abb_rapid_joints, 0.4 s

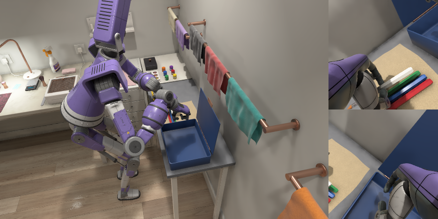R joints 43 42 -21 135 31 -95 38, 424 -188 838, -9 -1 -100, 99 9 -9, 11, tips 17 28 107, 17 65 108, 7 44 74, -10 41 65. L joints 54 22 -62 124 -1 -98 63, 404 3 766, 0 -1 -100, -100 3 0, 2, tips 17 -34 106, 18 -57 108, 6 -45 62, -10 -43 56. Torso joints 379. Base. Camera 232 -1137 1757, 8 75 -65, 99 -16 -6
T_ROB_R: MoveAbsJ [42.8,42.4,-21.1,135.3,30.9,-94.8,37.8], vmax, fine, tool0;
T_ROB_R: g_MoveTo 11.4;
T_ROB_R: Set_thumb [17.1,28.1,106.7];
T_ROB_R: Set_index [17.4,65.4,108.1];
T_ROB_R: Set_middle [6.6,43.7,74.0];
T_ROB_R: Set_ring [-10.2,40.5,65.5];
T_ROB_L: MoveAbsJ [54.4,21.7,-62.4,123.8,-0.9,-97.8,63.3], vmax, fine, tool0;
T_ROB_L: g_MoveTo 2.1;
T_ROB_L: Set_thumb [17.4,-33.9,106.2];
T_ROB_L: Set_index [18.4,-57.4,107.7];
T_ROB_L: Set_middle [6.5,-44.6,62.4];
T_ROB_L: Set_ring [-10.3,-42.7,56.2];
Set_torso [379.2];
Set_base [0.0,0.0,0.0];

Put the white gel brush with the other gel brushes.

T_ROB_R: g_MoveTo 11.3;
T_ROB_R: Set_thumb [17.1,28.3,106.7];
T_ROB_R: Set_index [17.3,65.2,108.1];
T_ROB_R: Set_middle [6.6,43.7,74.2];
T_ROB_R: Set_ring [-10.2,40.6,65.1];
T_ROB_L: MoveAbsJ [53.8,17.5,-64.4,120.0,-4.9,-98.7,65.3], vmax, fine, tool0;
T_ROB_L: g_MoveTo 0.0;
T_ROB_L: Set_thumb [17.7,-37.8,104.8];
T_ROB_L: Set_index [18.8,-53.4,106.2];
T_ROB_L: Set_middle [6.5,-44.6,62.3];
Set_base [0.0,-0.1,0.0];
